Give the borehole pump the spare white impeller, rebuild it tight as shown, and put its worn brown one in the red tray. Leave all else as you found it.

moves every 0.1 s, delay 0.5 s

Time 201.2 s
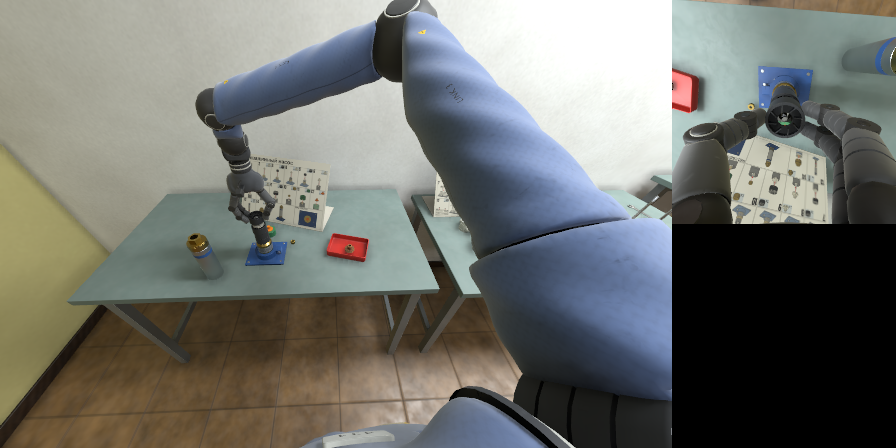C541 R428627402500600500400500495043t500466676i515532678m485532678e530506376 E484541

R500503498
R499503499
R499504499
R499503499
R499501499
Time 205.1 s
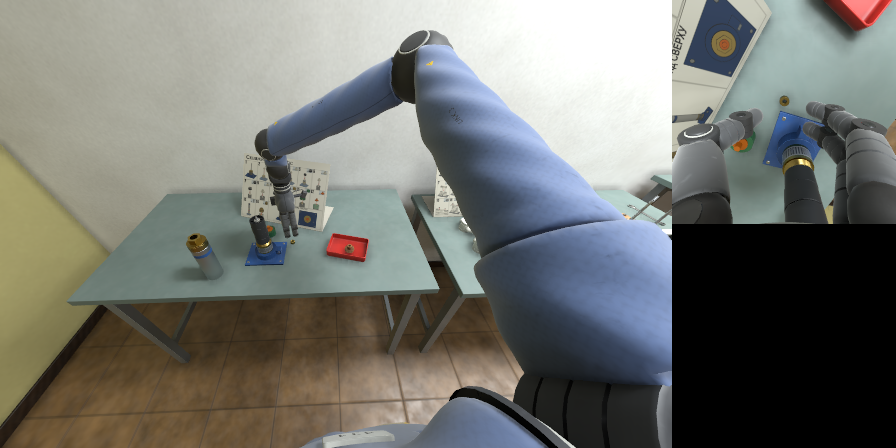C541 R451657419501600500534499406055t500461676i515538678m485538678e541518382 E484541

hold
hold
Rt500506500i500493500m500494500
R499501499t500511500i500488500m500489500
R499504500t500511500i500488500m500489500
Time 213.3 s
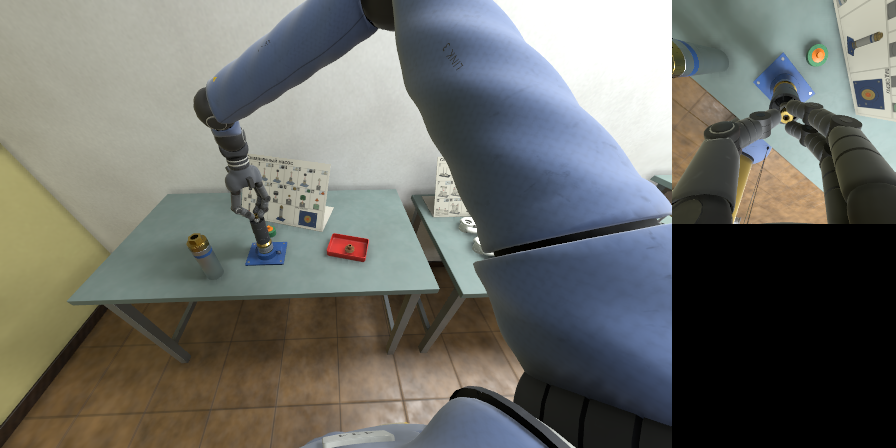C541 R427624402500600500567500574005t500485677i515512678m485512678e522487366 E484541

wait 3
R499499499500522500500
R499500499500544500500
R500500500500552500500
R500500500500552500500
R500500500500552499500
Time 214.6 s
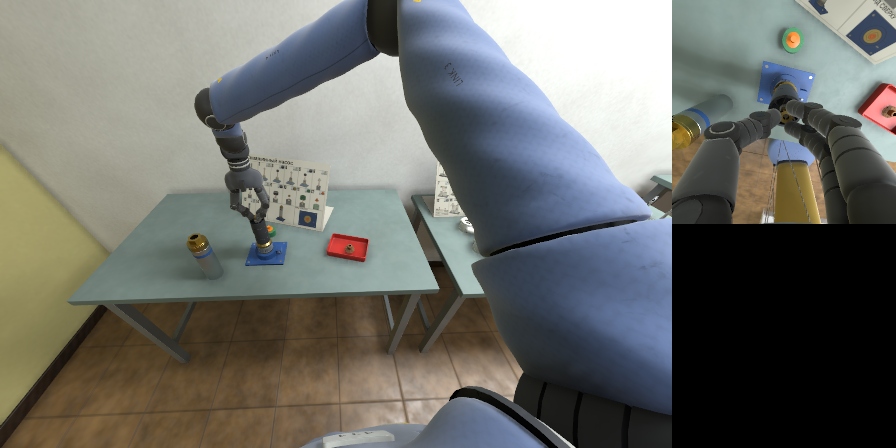C541 R427625403499600500599501512005t500485677i515512678m485512678e526496372 E484541

R501499499500550499500e502518507
R501500499500549499500
R501500498500550499500
R502500498500550500500e503518506
R502500498500549500500
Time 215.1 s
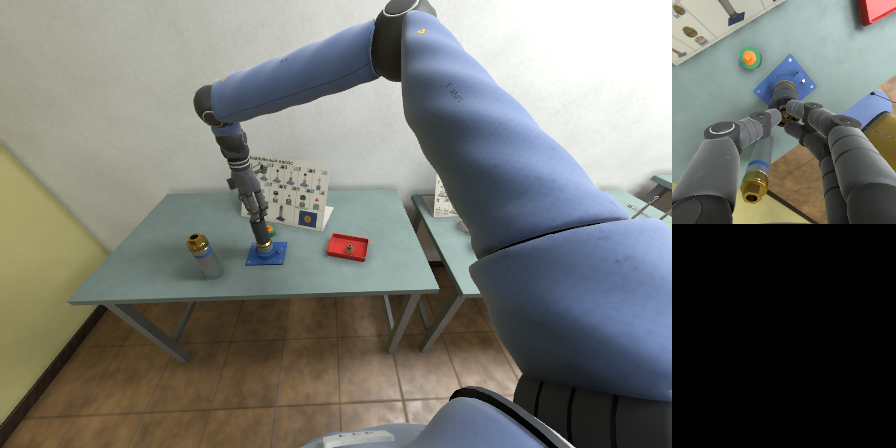C541 R427625403500600500566500425005t500484677i515512678m485511678e530506377 E484541

R502500498500548499500
R501500498500548499500
R501500497500546499500e500515504
R501500497500543500500e500511503
R500500497500543500500e498498499
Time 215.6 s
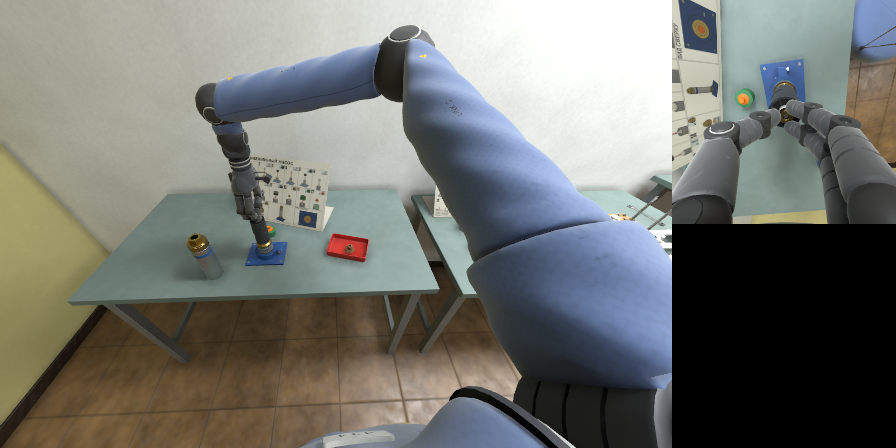C541 R428625403499600500468500405004t500485677i515512678m485512678e533517381 E484541

R500500497500544499500e497498499
R500500497500546499500
R500500497500546500500t500508497i500495499m500492497e499505501
R500500497500545500500e498495498
R499499497500544500500
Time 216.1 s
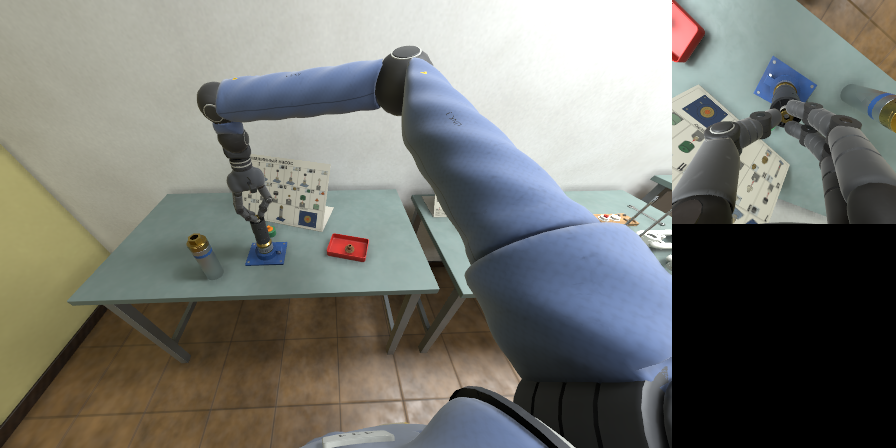C541 R428625403500600500410500457004t500485677i515512678m485512678e534522382 E484541

R499500497500545500500
R499500498500544499500e498513503
R499500498500529499500
R499500498500511500500
hold
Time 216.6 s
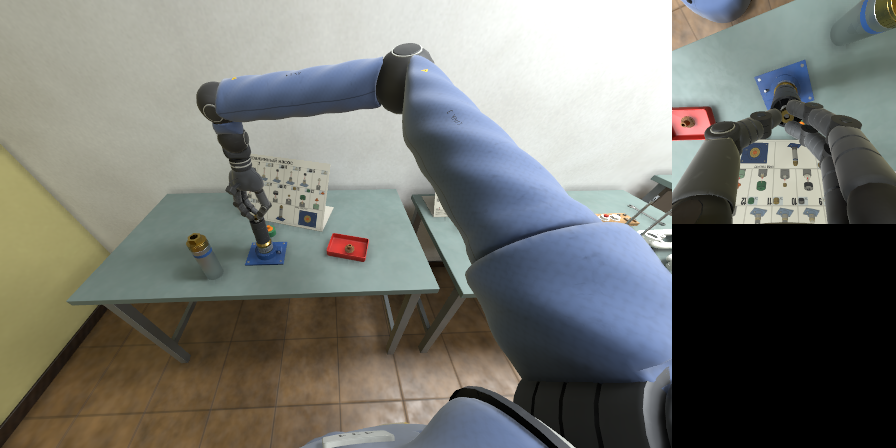C541 R429625402500600500408500540004t500486677i515513678m485512678e534520382 E484541

hold
R499499499500500500500
hold
hold
hold
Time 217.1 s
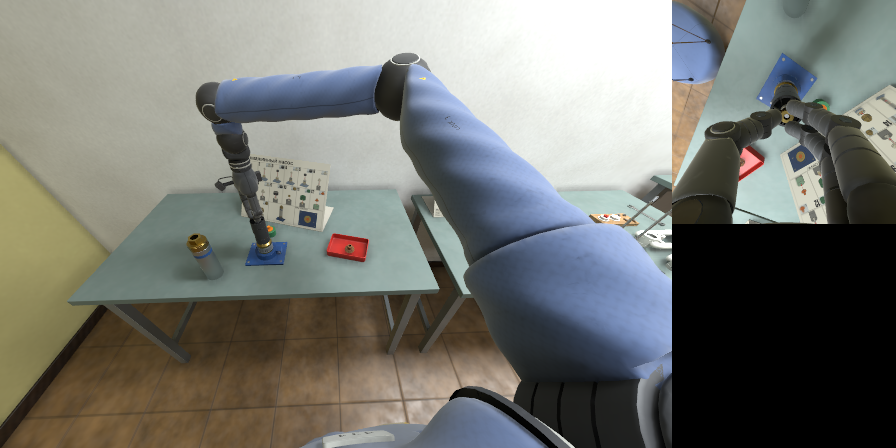C541 R428625402500600500448500585004t500486677i515512678m485512678e534525383 E484541

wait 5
R500499498500499500500t500504499i500497499m500496499e498497499
R500500498500498500500t500501500i500499500m500499500e497493498
Rt500498500i500501500m500501500
R500500499500496499500t500497500i500503500m500503500
R500500499500481500500t500496500i500504500m500504500e496490497
R500499499500465500500t500495500i500507500m500506500
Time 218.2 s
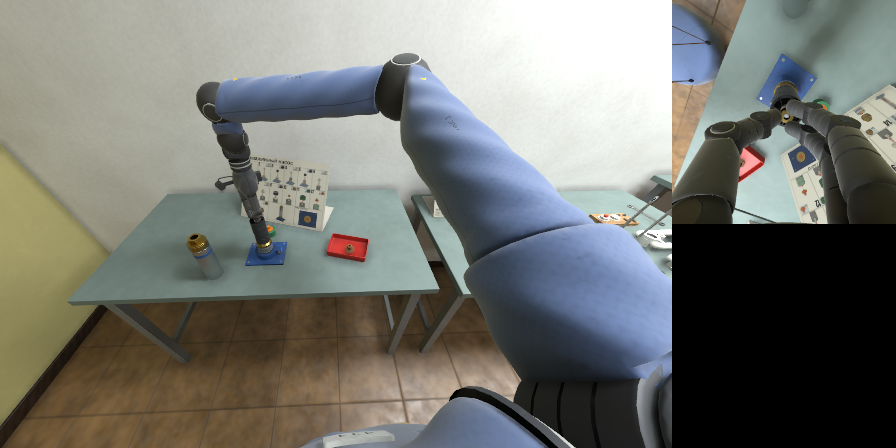C541 R428625402499600500448500585004t500486677i515512678m485512678e534525383 E484541

R500496499500457500500e497485495
R500498499500454500500t500498499e497486495
R500498500500452500500i500500499
R499499500500451501500
R499498500500451501500i500499500e495486495
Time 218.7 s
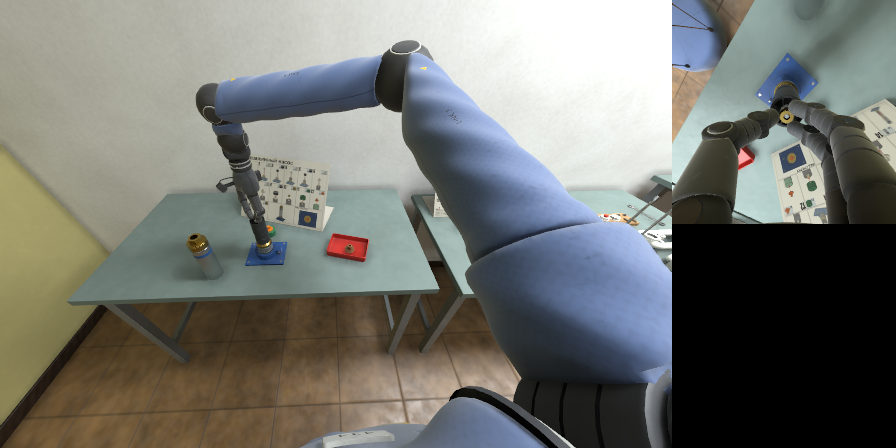C541 R428626402500600500431500572012t500482677i515516679m485516678e533520382 E484541

R499498500500451500500
R498498500500451500500
R498499500500453500500e493486493
R499499500500457500500
R499498499500459500500
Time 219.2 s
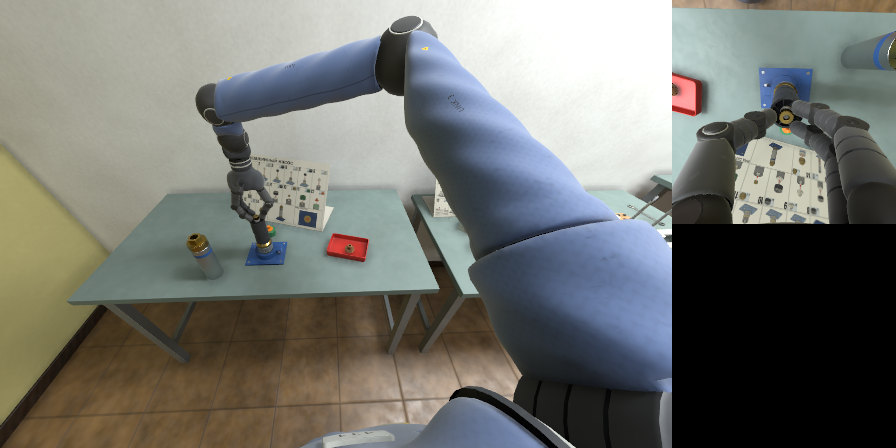C541 R429625403500600500400500490018t500479676i515519678m485519678e532512379 E484541

R499499499500456500500e496495497
R498499499500453501500
R498499499500452501500e491487492
R498498499500450500500
R498498498500449500500
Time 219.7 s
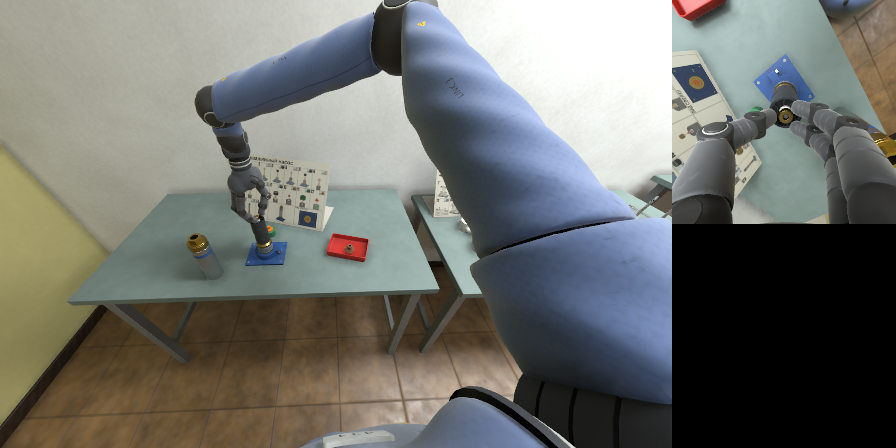C541 R428625403500600500444500417018t500479676i515519678m485519678e529503375 E484541

R498499498500449500500e489484489
R498499498500449501500
R499498497500448501500
R499498498500447500500e486482486
R499499498500446500500
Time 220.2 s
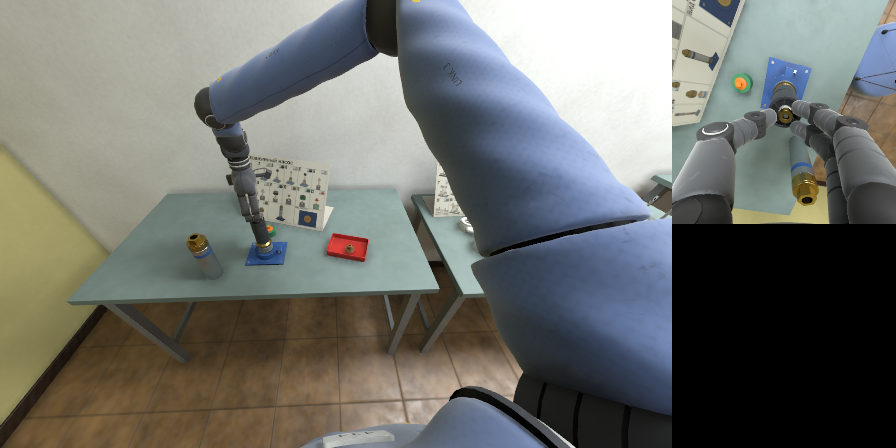C541 R427625403500600500532500405018t500479676i515519678m485519678e525495371 E484541

R499499497500446500500
R500499497500446501500e484484483
R500498498500446501500
R500498498500446500500
R500498498500447500500
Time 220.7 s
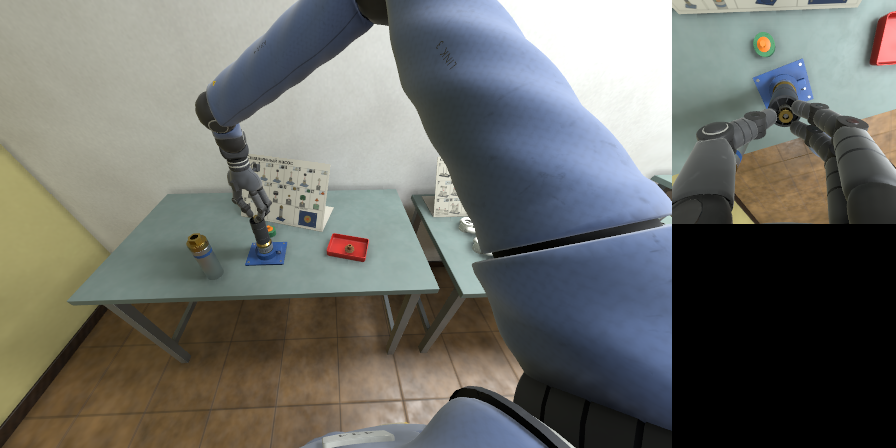C541 R427625403500600500597500475018t500479676i515519678m485519678e519485364 E484541

R500499498500448501500
R501498498500451500500e492496494
R501499498500458500500e498502501
R500499499499477500500
R500499499
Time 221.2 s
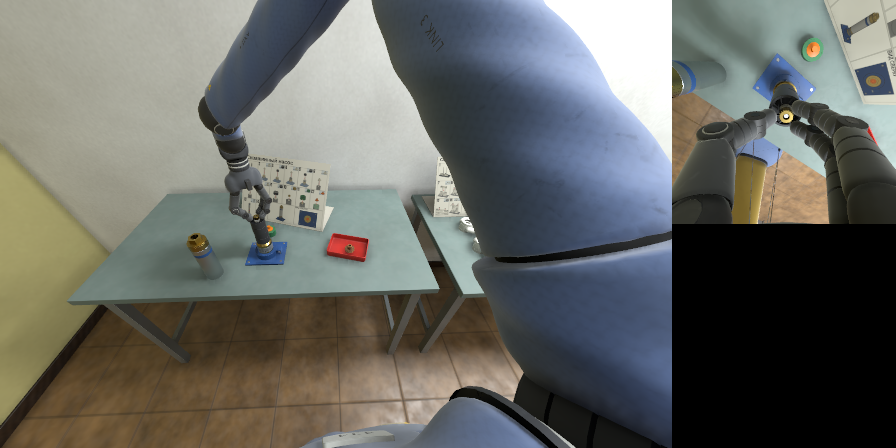C541 R427625402500600500571500570018t500479676i515519678m485519678e510474354 E484541

hold
hold
hold
R499500499501499500500t500501500i500498500m500498500e502505506
Rt500504500i500495500m500494500e504507508
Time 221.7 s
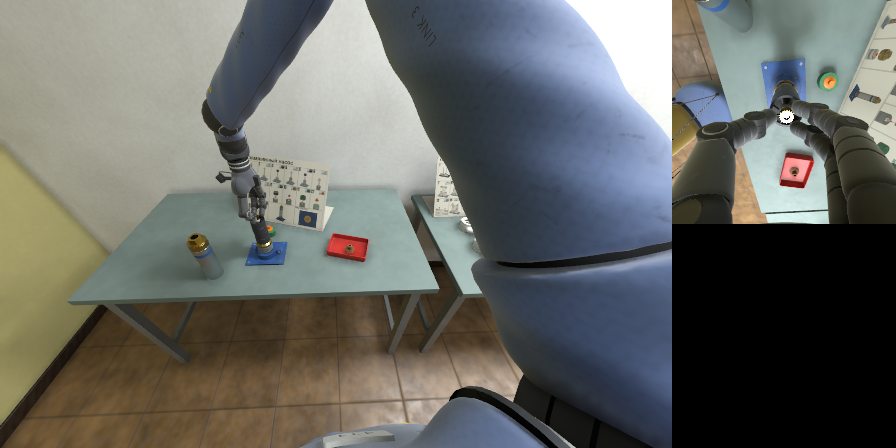C541 R428625402500600500511500599018t500479676i515519678m485519678e507471349 E484541

R500500499500499500500i500495500
Rt500504501i500494500m500494500
Rt500504501i500494500m500494500
Rt500502500i500498500m500494500
Rt500502498i500498498m500497498
R499500498500504500500t500505497i500495497m500496497
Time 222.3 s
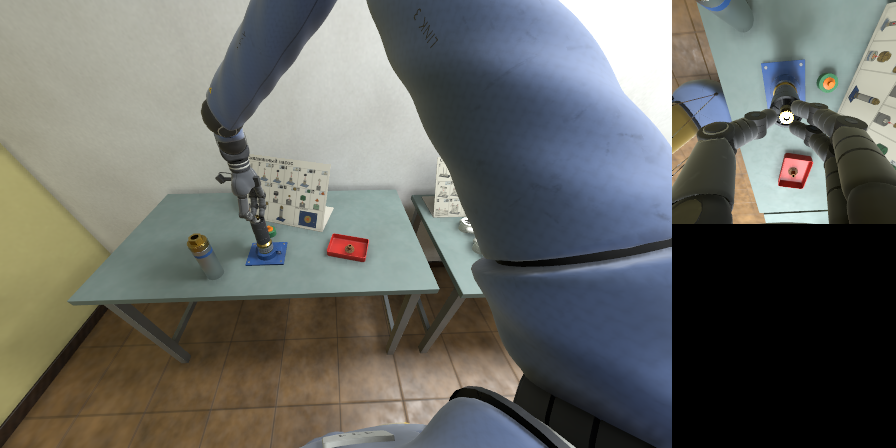C541 R428626402500600500510500599015t500480676i515517678m485518678e508472351 E484541

R498500498500521500500t500508496i500493497m500494496e510514515
R498498499500539500500t500507497i500494498
R499498499500545500500t500506498m500492497
R499498499501543500500
R498498499501542500500m500493498e506514512
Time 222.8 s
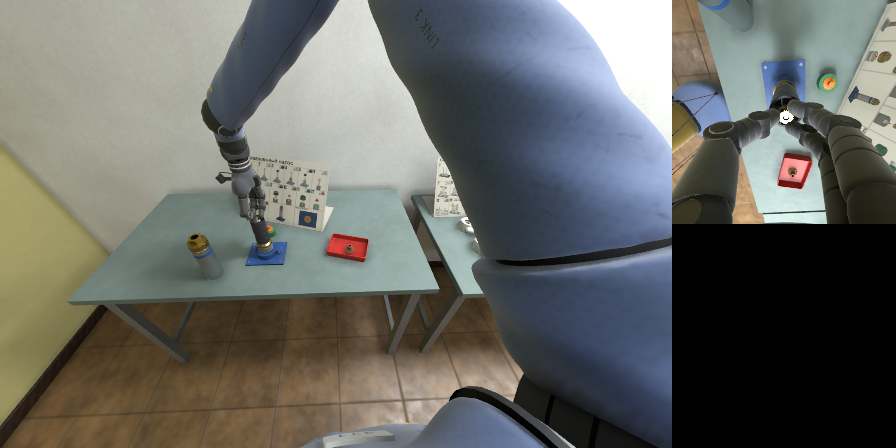C541 R428625402500600500509500600007t500483677i515514679m485512679e508472351 E484541

R498499499500546500500m500494498
R498498500500551500500e508518514
R499499500500553500500
R499498500500552499500
R500499500500551499500
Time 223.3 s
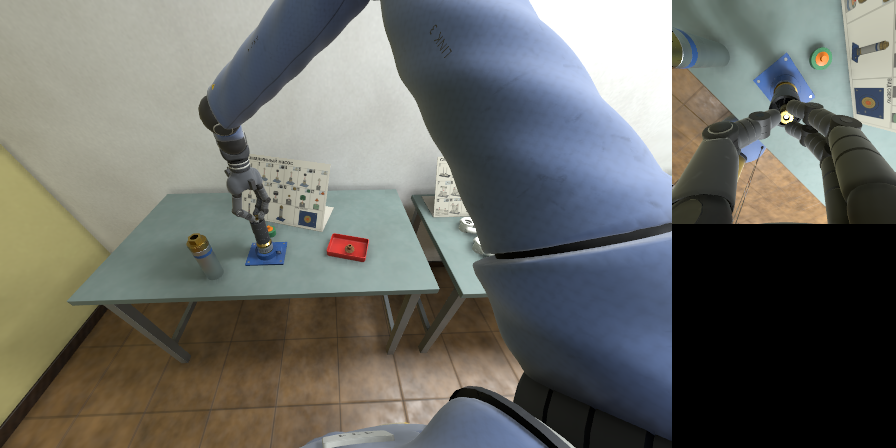C541 R427626402500600500567500574005t500484676i515512678m485512678e515479359 E484541

R500499500500552500500
R500498500500552500500e508521513
R501499499500551499500
R501498499501551499500
R501499499501551500500
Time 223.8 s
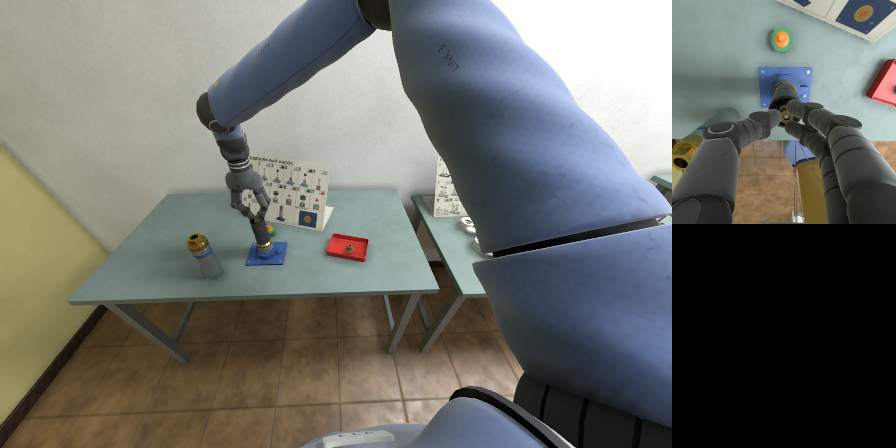C541 R427626403500600500599500490005t500485676i515513678m485512678e521488366 E484541

R501499499500549500500e505520510
R501499499499549500500
R501498498500550499500
R501498498500549499500e502518507
R501499498500549500500
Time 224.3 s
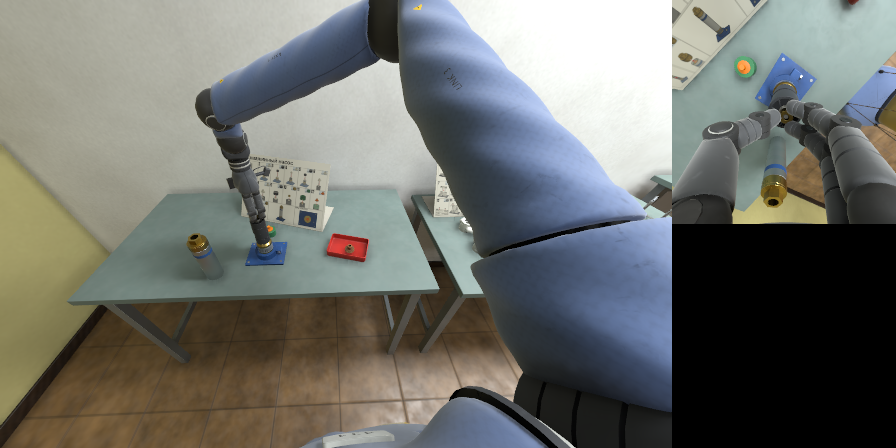C541 R427626403500600500546500411005t500484676i515512678m485512678e527499373 E484541

R501499497500549500500
R501499497500549499500e501516505
R500499497500549499500
R500498497500548500500
R500499497500547500500
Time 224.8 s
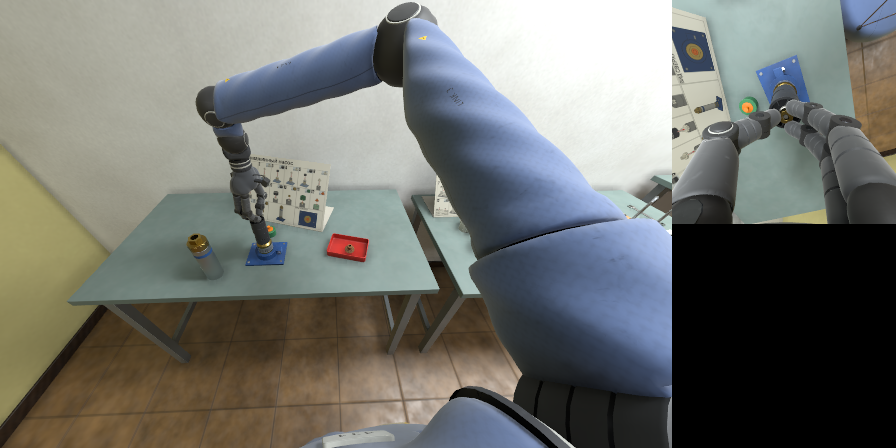C541 R428626403500600500456500410005t500484676i515512678m485512678e531508378 E484541

R500499497500546500500e499514504
R499499497500547500500
R499498497500547499500
R499499497500545499500e497507501
R499499497500542500500e498502500
